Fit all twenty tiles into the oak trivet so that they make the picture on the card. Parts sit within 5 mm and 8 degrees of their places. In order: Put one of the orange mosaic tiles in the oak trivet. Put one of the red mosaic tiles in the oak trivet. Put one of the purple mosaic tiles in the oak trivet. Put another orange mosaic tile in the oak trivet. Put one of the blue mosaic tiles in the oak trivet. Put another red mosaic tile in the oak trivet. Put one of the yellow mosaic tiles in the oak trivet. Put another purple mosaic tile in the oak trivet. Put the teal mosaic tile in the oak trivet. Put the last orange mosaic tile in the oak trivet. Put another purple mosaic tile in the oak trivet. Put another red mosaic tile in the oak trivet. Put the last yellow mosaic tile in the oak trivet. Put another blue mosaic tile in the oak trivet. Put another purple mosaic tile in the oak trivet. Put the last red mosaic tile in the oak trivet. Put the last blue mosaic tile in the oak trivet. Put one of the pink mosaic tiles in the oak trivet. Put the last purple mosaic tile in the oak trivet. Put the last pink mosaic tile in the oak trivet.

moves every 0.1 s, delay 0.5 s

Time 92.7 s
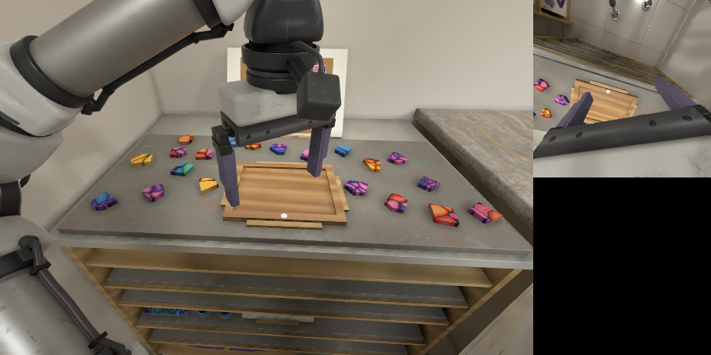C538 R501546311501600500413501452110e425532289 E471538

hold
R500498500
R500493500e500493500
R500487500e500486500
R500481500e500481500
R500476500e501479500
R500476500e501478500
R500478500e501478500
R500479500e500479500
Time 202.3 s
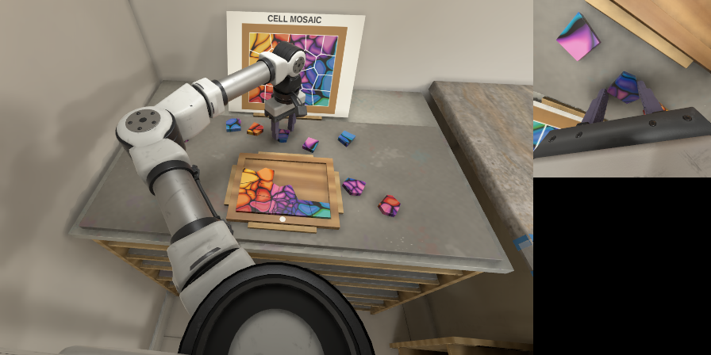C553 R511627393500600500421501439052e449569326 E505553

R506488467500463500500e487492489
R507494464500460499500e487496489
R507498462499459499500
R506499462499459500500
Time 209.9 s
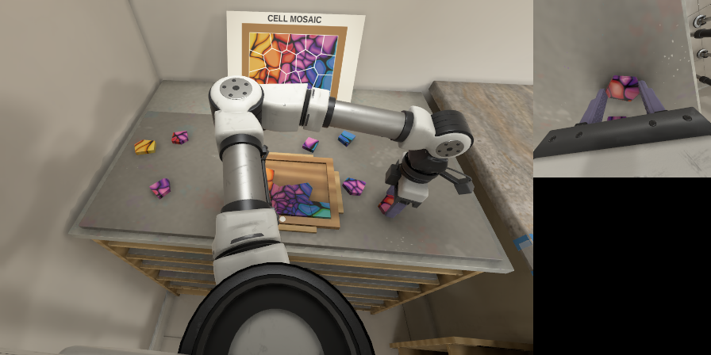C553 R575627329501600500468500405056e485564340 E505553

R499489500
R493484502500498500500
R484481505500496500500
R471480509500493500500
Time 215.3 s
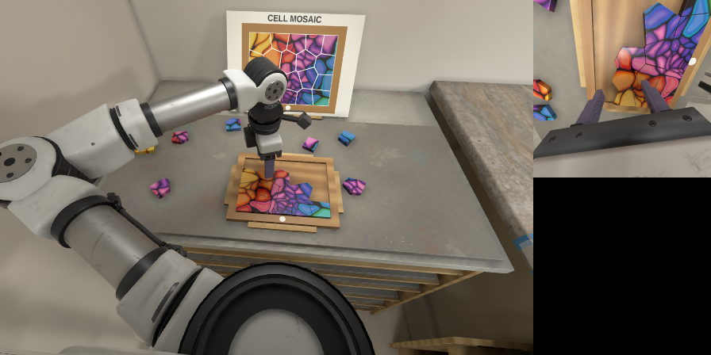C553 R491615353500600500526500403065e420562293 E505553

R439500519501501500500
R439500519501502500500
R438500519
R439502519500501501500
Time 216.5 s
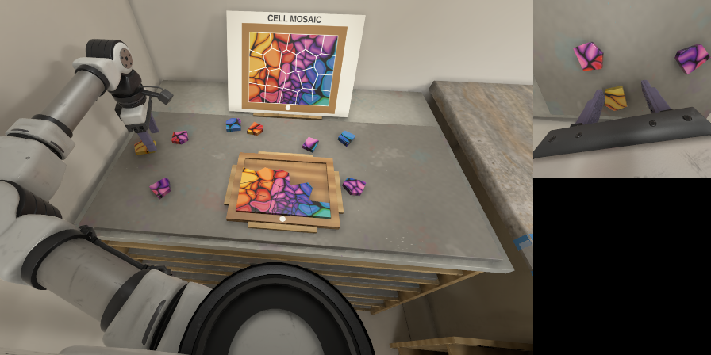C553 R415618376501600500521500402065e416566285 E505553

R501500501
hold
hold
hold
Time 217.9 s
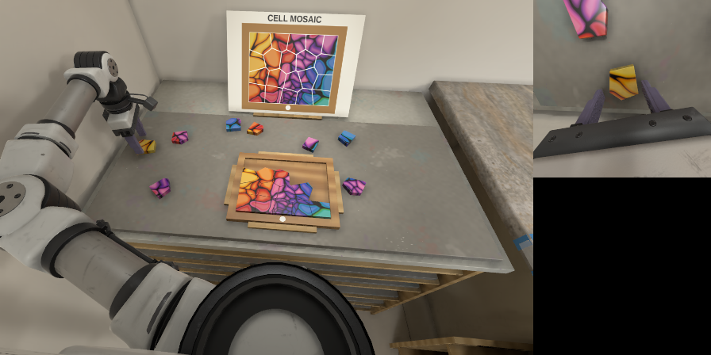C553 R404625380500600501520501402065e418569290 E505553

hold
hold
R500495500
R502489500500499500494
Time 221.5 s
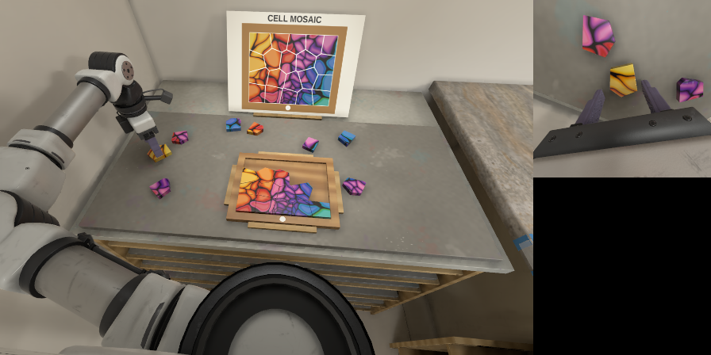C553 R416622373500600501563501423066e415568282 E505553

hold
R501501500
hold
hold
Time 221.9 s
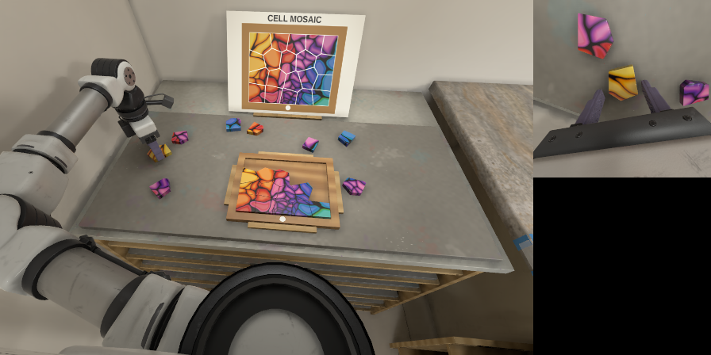C553 R416626373500600501563500422066e414570282 E505553

hold
R500495500
R501489500500499500494
R506483499500495501500
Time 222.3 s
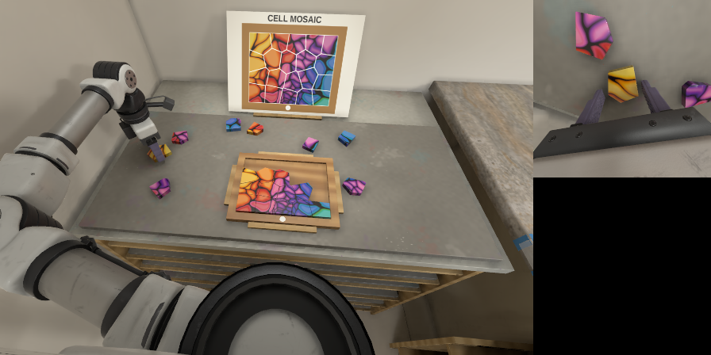C553 R416627373500600501563500422059e414570282 E505553

R513480497500488500500
R524480496500479500500
R533482494500470500500
R539488493500464500500
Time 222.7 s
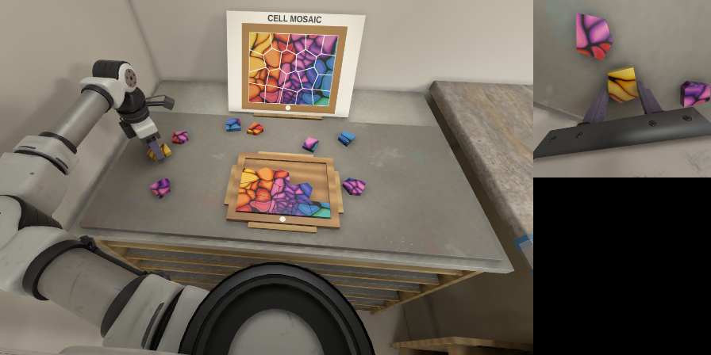C553 R417625373500600501563500422050e414570282 E505553

R542494493500460499500
R544498493500459499500
R545499492500459500500e502496504
R544500492500459500500e503497507
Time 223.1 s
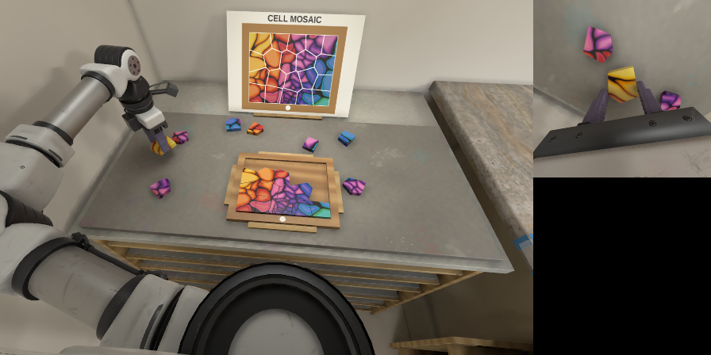C553 R424617372500600501579501439050e414566281 E505553

R544500493500459499500
R544500493500459499500
R544500492500458499500
R544500492500458500500
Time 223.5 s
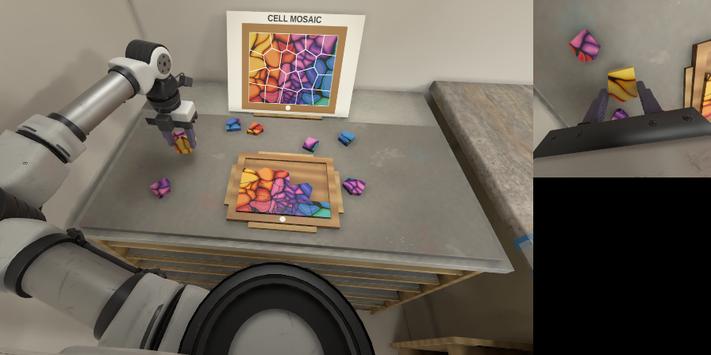C553 R443615368500600501600500494050e415562281 E505553

R544501492500459500500
R543504493500460499500
R541508493500462499500
R534510494500468499500
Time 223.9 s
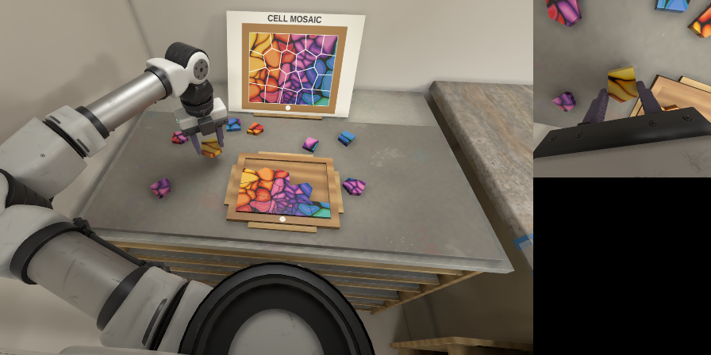C553 R462615365500600501585500553050e417559285 E505553

R525511496500476500500
R515509498500485500500e505505510
R507505499500492500500e502505505
R503503499e500502501
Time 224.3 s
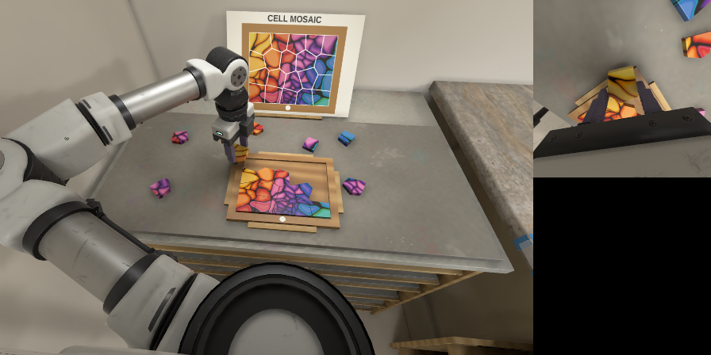C553 R481616362500600501540499592050e421555292 E505553

hold
hold
hold
hold
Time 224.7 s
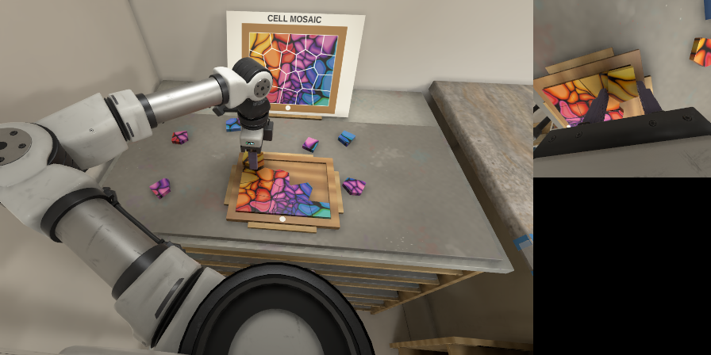C553 R490620360500600501510499600050e424554298 E505553

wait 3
R499501500499500499500
R499504500
R499505499
R501504499
R501503498
R501503498
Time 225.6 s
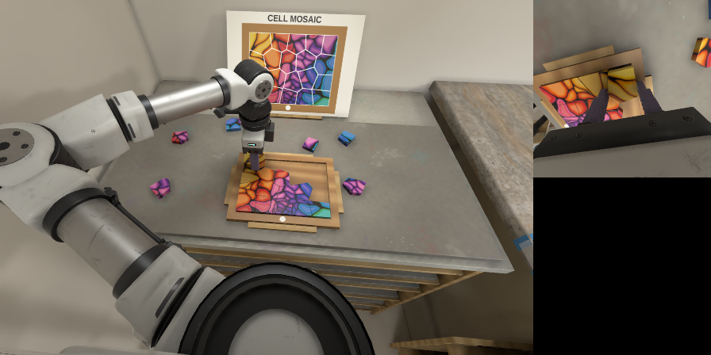C553 R491621360500600501508499600050e424555298 E505553

R500503499
R499502500
R499501500500500500510
R500501500500500500503
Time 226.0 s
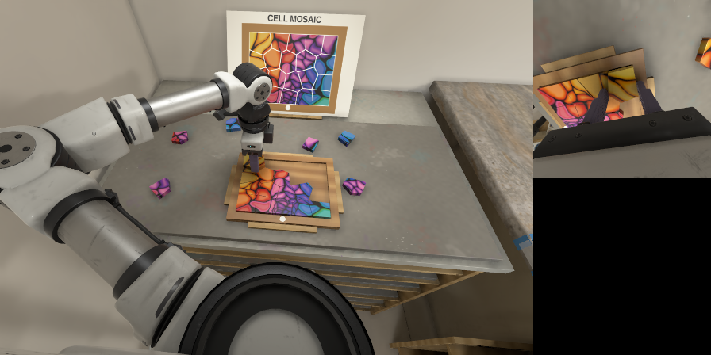C553 R491623360501600500508500600050e424556298 E505553

hold
hold
hold
hold
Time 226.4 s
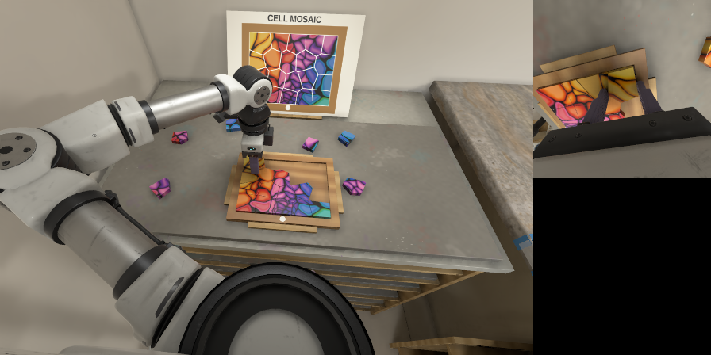C553 R491624359501600500508500600050e424556298 E505553

hold
hold
R500495500
R501489500500501500510
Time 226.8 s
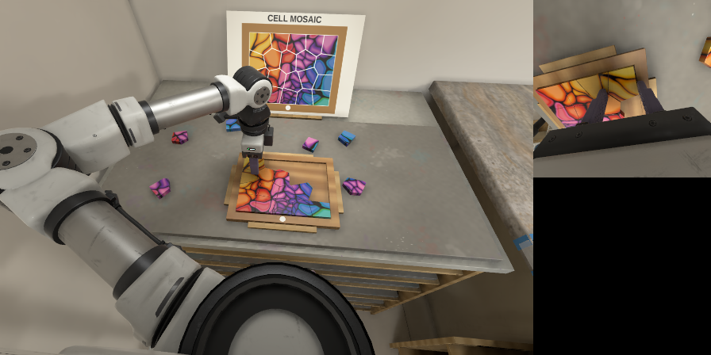C553 R491624359501600500508500600053e424556298 E505553

R508483503500503500500
R517481506500506500500
R530485512500510501500
R542491517500515500500
R551496521500518500500
R555499522500520500500
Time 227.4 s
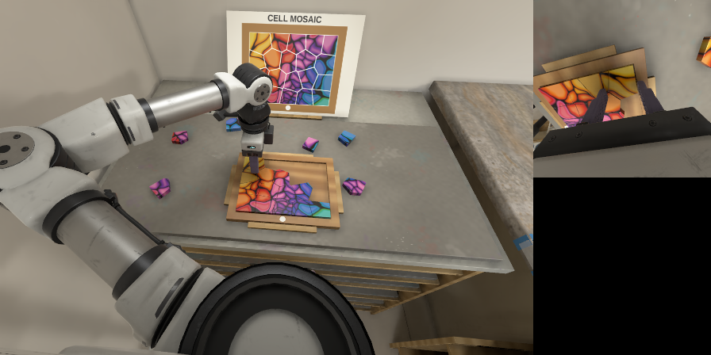C553 R491621359501600500509500600053e425554299 E505553

R557500523501520500500
R558500523501520500500
R558500523501520500500
R557502523501520499500
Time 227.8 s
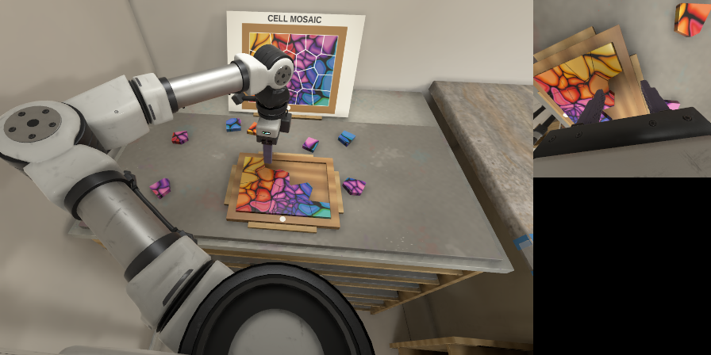C553 R503615364500600500524500597063e432552308 E505553

R555507522501520499500e551515526
R552512521501519500500e551517522
R544514518501516500500e544511515
R533513514501512499500e534508510
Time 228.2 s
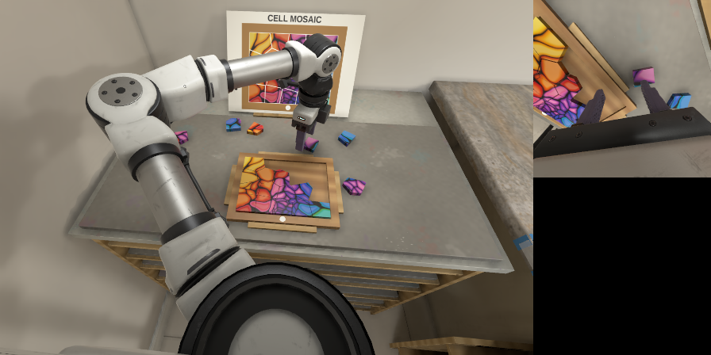C553 R531615375500600500555500584063e457554328 E505553

R520509509501507499500e520506505
R509506505500503500500e510504502
R503503502500501500500e504502501
Re500501500
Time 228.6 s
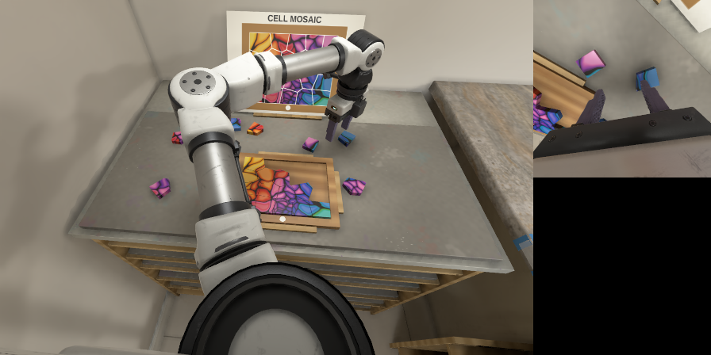C553 R552617383500600500574500567063e474559336 E505553

hold
hold
hold
hold
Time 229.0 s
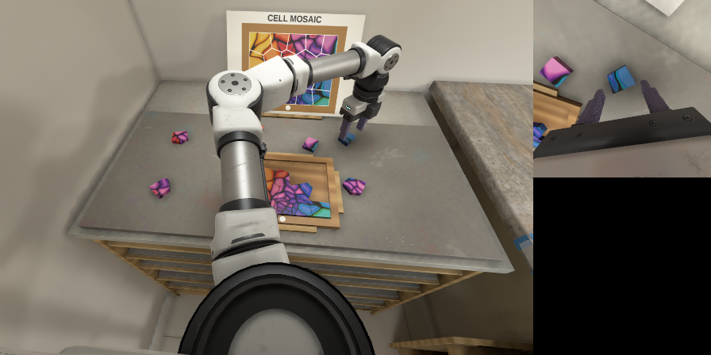C553 R562621387501600501582499557063e484561339 E505553

hold
R500504500
R500508500
R500510499
R500510499
R500507500
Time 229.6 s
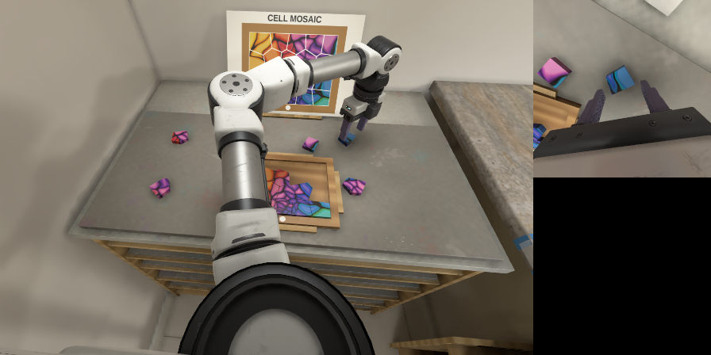C553 R562622387501600501582499557063e485561339 E505553

R500504500500500500481
hold
R500501501
hold
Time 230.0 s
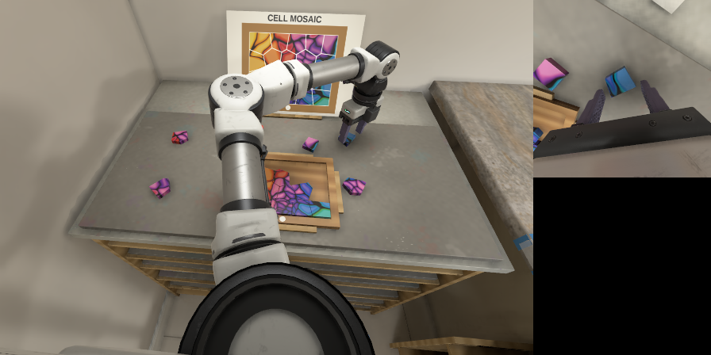C553 R562625387501600501582499557063e484563339 E505553

hold
hold
hold
R499499500500500500495
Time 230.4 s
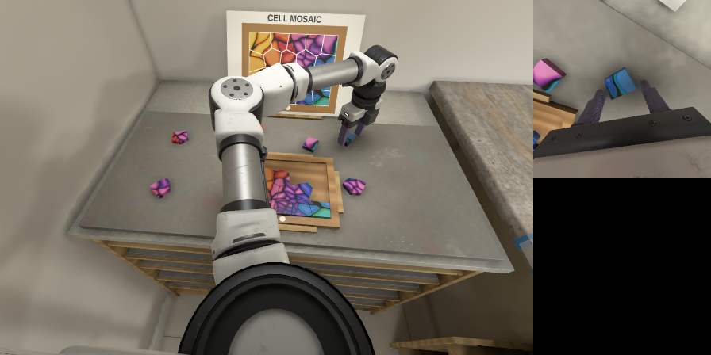C553 R562627387501600501582499557063e484564339 E505553

hold
R500500500
hold
R500499500
R500494500
R499489499501501500500
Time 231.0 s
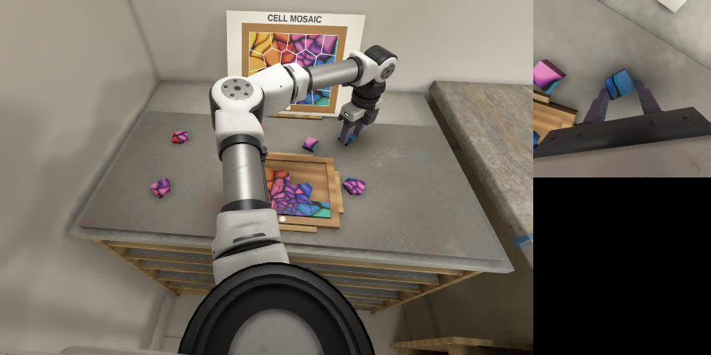C553 R562626387501600501582499557049e484564339 E505553

R495484492501504500500
R491481484500508500500
R484480472499515500500
R479482460499521500500
R474488451499524500500
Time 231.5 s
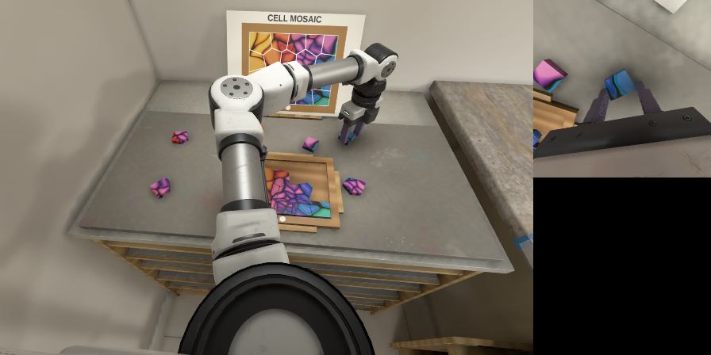C553 R562625387501600501582499557049e484563339 E505553

R471494447499527501500
R470499446499528501500e458502482
R471501445499528500500
R472504446499527500500
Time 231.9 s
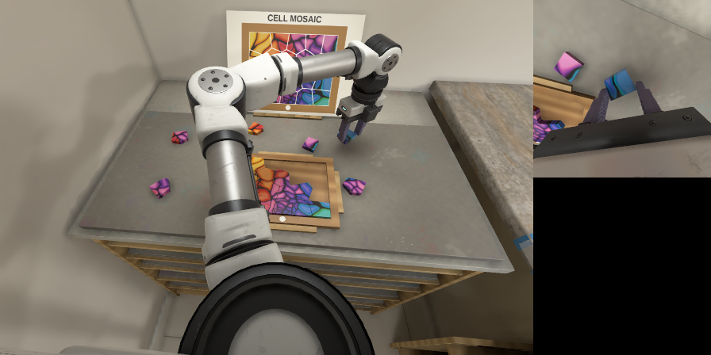C553 R557617378501600501591499542049e477559337 E505553

R473508449499526501500
R477511458499522501500
R483511469499517500500
R490509481499510500500
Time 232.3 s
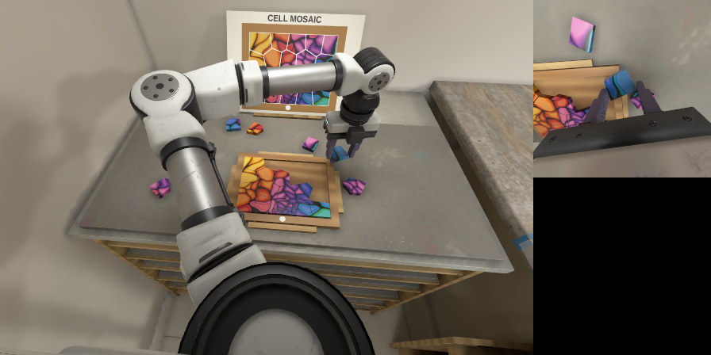C553 R544615356501600502600499504049e459556330 E505553

R495506490499505500500
R498503496
hold
hold
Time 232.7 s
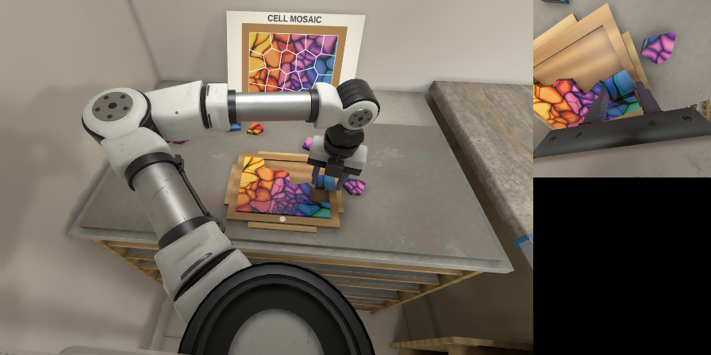C553 R533619334501600501594500466049e443559320 E505553

hold
hold
hold
hold
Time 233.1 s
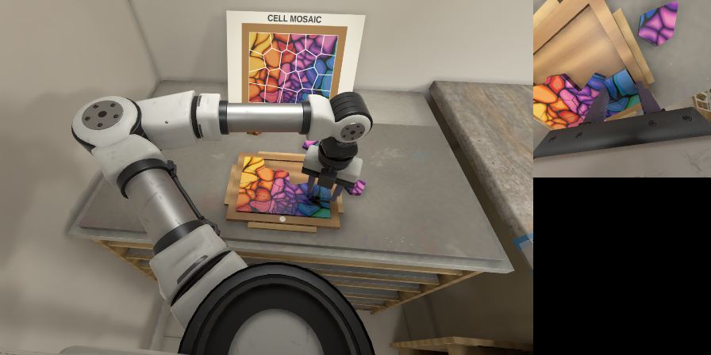C553 R532620332501600500593500462049e442560319 E505553

R500501500
R501502500
R501504500
R500505500
R499504499
R498503499
R498503499
R499504500
R500503500
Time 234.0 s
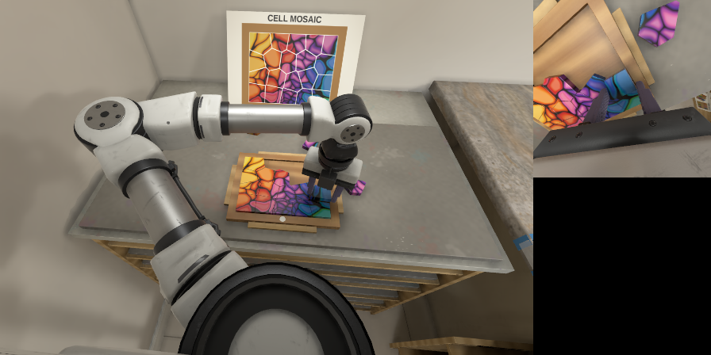C553 R532622332501600500593500462049e442560320 E505553

R500501500500500500510
R500500500500500500503
hold
hold
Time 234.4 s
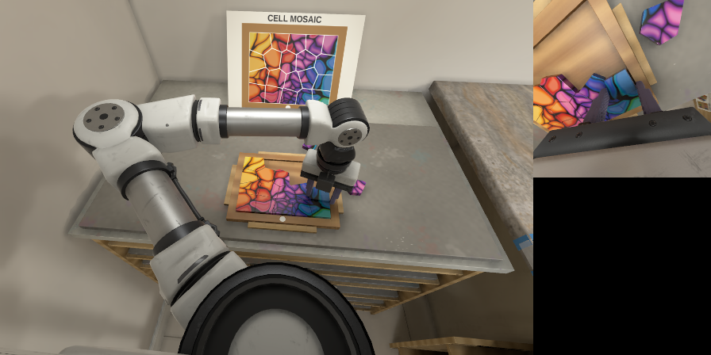C553 R531623331501600500593500462049e441561319 E505553

hold
hold
hold
R500495500
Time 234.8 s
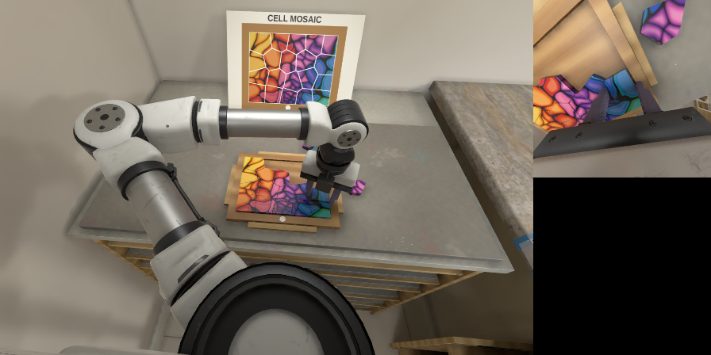C553 R531624331501600500593500462051e441562319 E505553

R501489500500499500518
R506484503500494500500
R513483506500488500500
R523489511500478500500e524493516
R532496515500469500500
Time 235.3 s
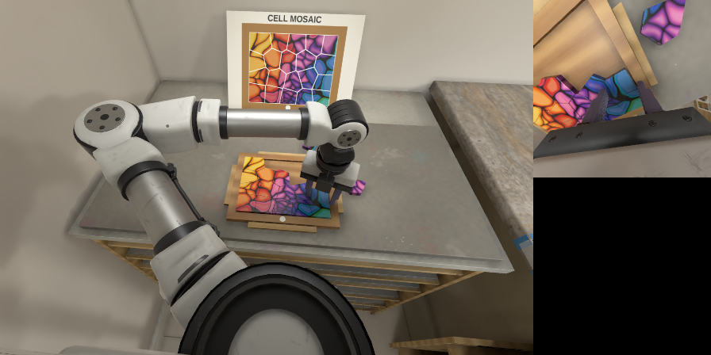C553 R531624331501600500593500462052e441562319 E505553

R538503518500463500500
R539507519500462500500
R533510516500468500500
R525511512501475500500
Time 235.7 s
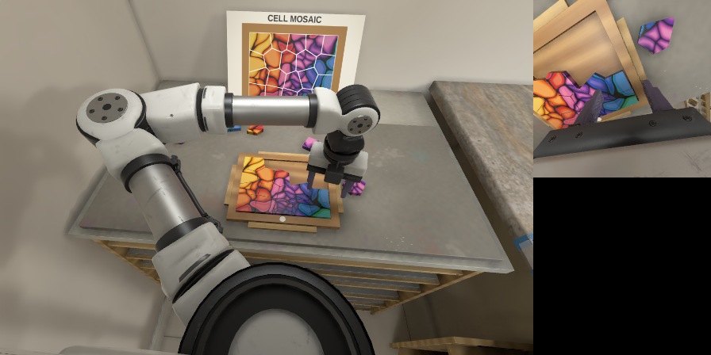C553 R535617333501600500597499475070e444558321 E505553

R515508507501484500500
R507505504500492499500
R502503501
hold
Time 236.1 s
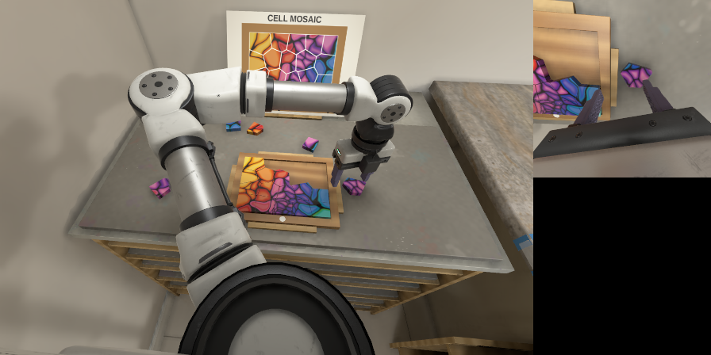C553 R551619341500600500596500528070e459555330 E505553

R500500500
hold
hold
hold
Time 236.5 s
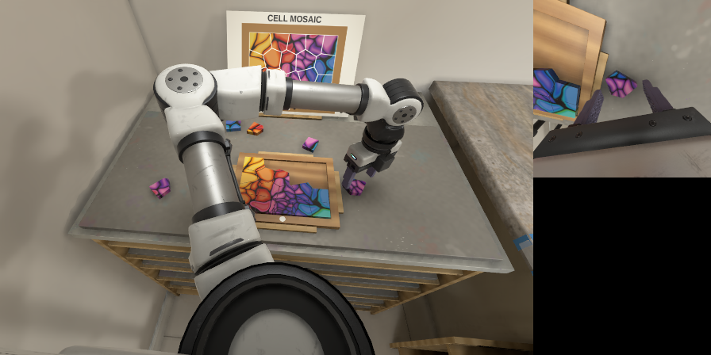C553 R557622344501600500588499547070e467555333 E505553

hold
R500504500
R500507500
R500510500
R501510499
R501507499
R500504500501500500481
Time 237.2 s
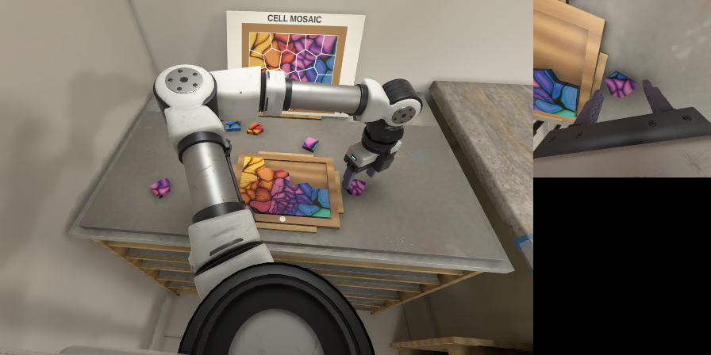C553 R557622344501600500588499547070e467556333 E505553

hold
R499500501
hold
hold
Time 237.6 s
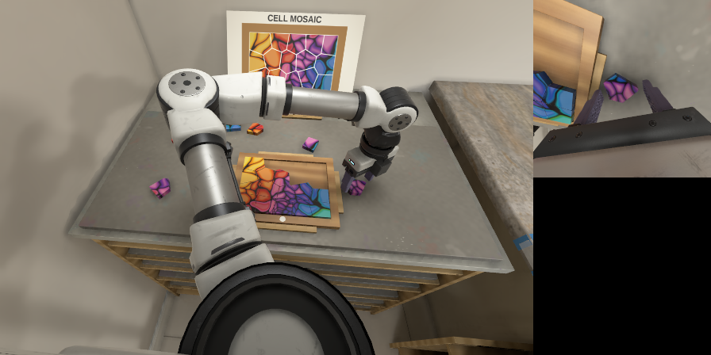C553 R557626343501600500589499547070e467558334 E505553

hold
R500494500500500500494
R499488500500501500500
R497484500500505500500
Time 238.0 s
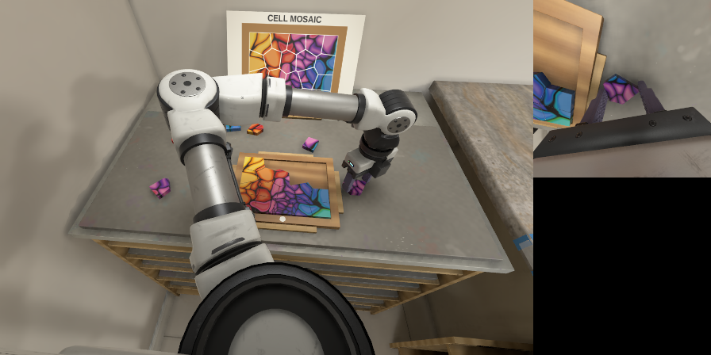C553 R557627344501600501588499547055e467558334 E505553

R494482500499512500500
R490480501499521501500
R486482501500529501500e486499494
R482488502500535500500e482505493
R481495502500538500500e481508493
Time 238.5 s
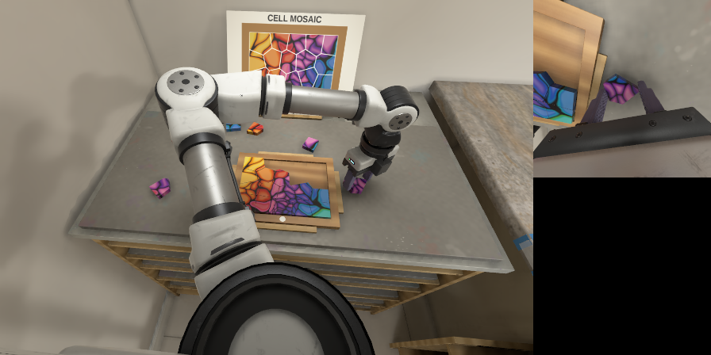C553 R557624344501600501589499546054e467556333 E505553

R480499502500539500500
R481500502500540500500
R480500502500540500500
R480500502500540500500
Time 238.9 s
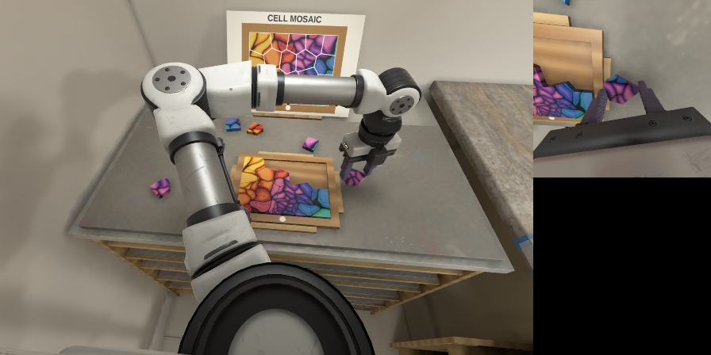C553 R553616344500600501598500518054e463554331 E505553

R481500502500539500500
R481500502500539501500
R480500502500540501500
R480500502500540500500e485512490
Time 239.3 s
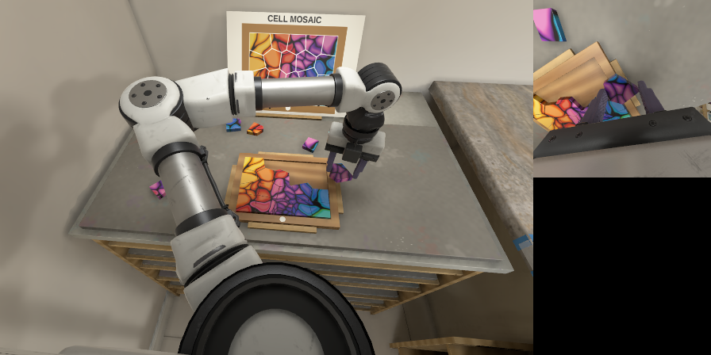C553 R544615345501600501592499461054e455558328 E505553

R480500502500540500500
R480501501500540500500
R481504501500539500500
R482508502500536500500
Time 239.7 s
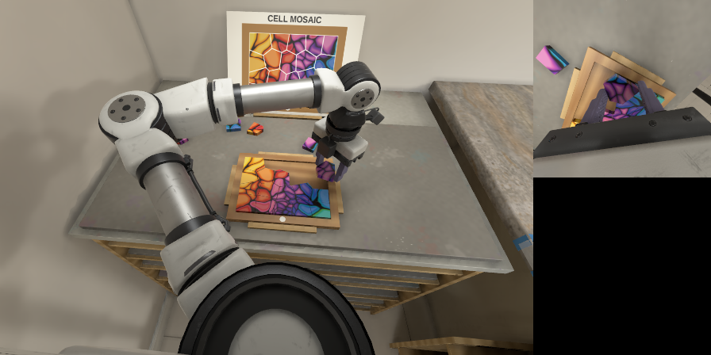C553 R535615346501600501548500412054e446562323 E505553

R485510502500530501500
R489511501500523501500
R494509500500515500500
R496505500500507500500
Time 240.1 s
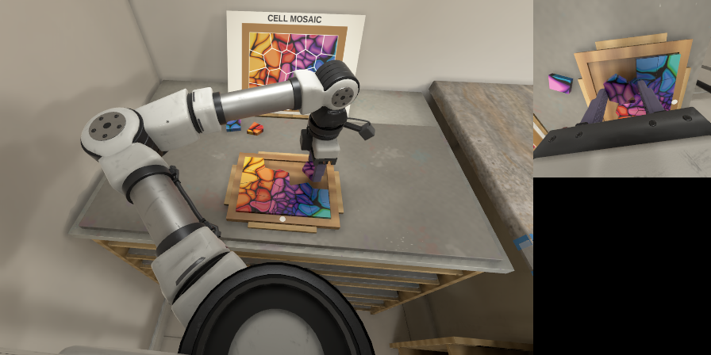C553 R527615346501600501497501400054e440566319 E505553

R498502500500503500500
hold
hold
hold
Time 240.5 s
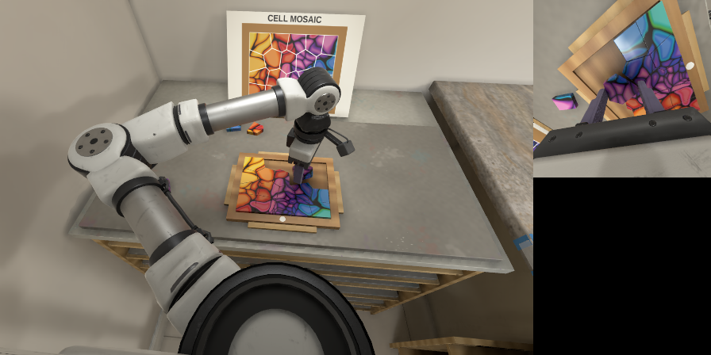C553 R520619347501600500453500412054e436570315 E505553

hold
hold
hold
R500501500
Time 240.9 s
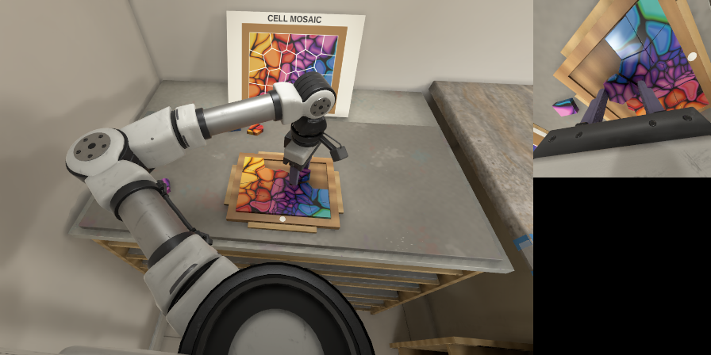C553 R519620347501600500447501415054e435571314 E505553

R500502500
R500504500
R499505500
R498505499
R498504498
R499503498
R500503499
R500502500
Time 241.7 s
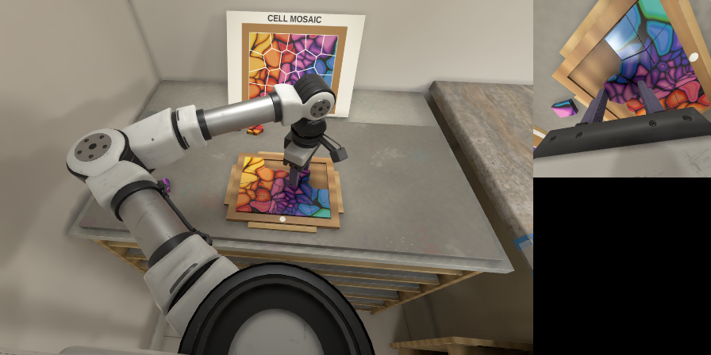C553 R519622347501600500447501415054e435571314 E505553

R500501500500500500510
R500500500500500500503
R500500500
hold
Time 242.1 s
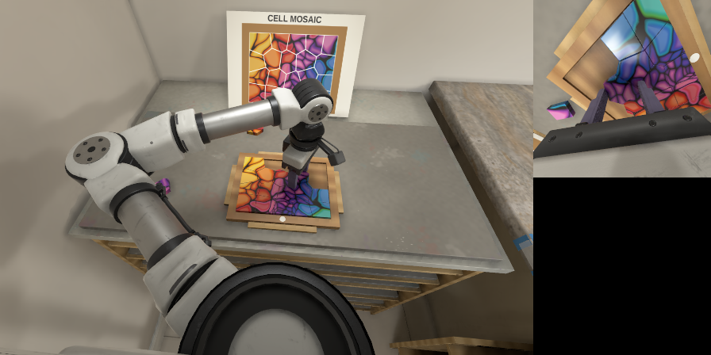C553 R519623347501600500447501415054e434572313 E505553

hold
hold
hold
hold
